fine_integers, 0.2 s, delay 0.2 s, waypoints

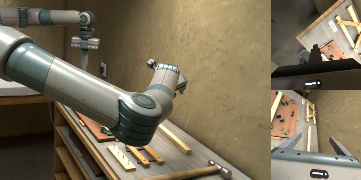R 728 -154 189, 52 64 -57, 84 -24 49, 128. L 604 359 175, 0 0 -100, 83 -56 0, 0. Base. Camera -34 -1132 582, 51 81 -29, 85 -51 9
72764,-15396,18892,-19393,-18542,-13937,12800,60364,35924,17513,27762,14679,69,0,0,0,0

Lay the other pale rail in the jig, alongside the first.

70682,-14732,13060,-21327,-19821,-7760,12800,60351,35861,17549,27711,14715,-59,0,17,41,0
